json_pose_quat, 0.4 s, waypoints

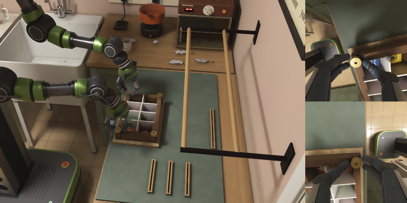R 602 -120 84, -4 0 -100, -100 -5 4, 28, tips 0 -23 145, 12 22 147, -12 22 146. L 601 119 84, -3 1 -100, 94 -34 -4, 28, tips 0 23 146, 12 -22 147, -12 -22 147. Base. Camera 851 -977 1091, -9 72 -69, 99 13 1
{"right": {"position": [0.602, -0.120, 0.084], "rotation": [0.015, 0.724, -0.689, -0.014], "gripper": 0.028, "thumb": [0.000, -0.023, 0.145], "index": [0.012, 0.022, 0.147], "middle": [-0.012, 0.022, 0.146]}, "left": {"position": [0.601, 0.119, 0.084], "rotation": [0.014, -0.817, -0.576, 0.011], "gripper": 0.028, "thumb": [0.000, 0.023, 0.146], "index": [0.012, -0.022, 0.147], "middle": [-0.012, -0.022, 0.147]}, "base": [0.000, 0.000, 0.000]}

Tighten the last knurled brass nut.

{"right": {"gripper": 0.026, "thumb": [0.000, -0.021, 0.145], "index": [0.012, 0.019, 0.147], "middle": [-0.012, 0.020, 0.146]}, "left": {"position": [0.601, 0.119, 0.083], "rotation": [0.014, -0.816, -0.578, 0.012], "gripper": 0.025, "thumb": [0.000, 0.020, 0.146], "index": [0.012, -0.019, 0.147], "middle": [-0.012, -0.020, 0.147]}}
